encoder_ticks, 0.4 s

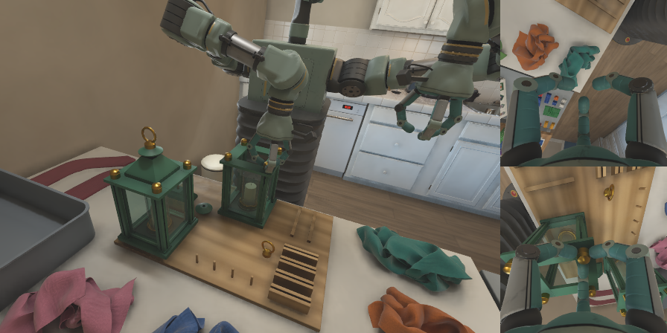R joints 109 2 -106 101 -103 89 -72, 422 58 214, 6 -4 -100, 76 -64 7, 21, tips 0 -19 131, 16 9 132, -16 8 132. L joints 137 68 -112 115 -112 129 -124, 369 371 361, -1 0 -100, -56 -83 0, 29, tips 0 23 133, 19 -11 133, -20 -11 133. Torso joints 392. Base. Camera 963 186 530, -83 -27 -50, -36 93 9
3288,2076,843,3196,872,3063,1229,21,0,-19,131,16,9,132,-16,8,132,3603,2820,773,3358,777,3510,640,29,0,23,133,19,-11,133,-20,-11,133,392,0,0,2048

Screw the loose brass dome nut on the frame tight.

3268,2095,854,3182,897,3054,1182,23,0,-19,132,17,9,132,-18,10,132,3604,2821,773,3359,777,3511,640,29,0,23,133,19,-11,133,-20,-11,133,392,0,0,2048
